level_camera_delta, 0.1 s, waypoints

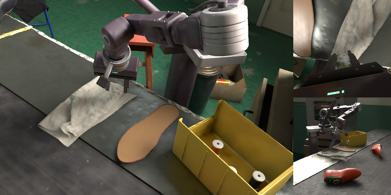R -28 538 682, 2 90 43, -100 -1 6, 43. Camera 1380, 7 64 77, 99 -11 0

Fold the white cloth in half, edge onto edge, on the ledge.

R515502526505484499500
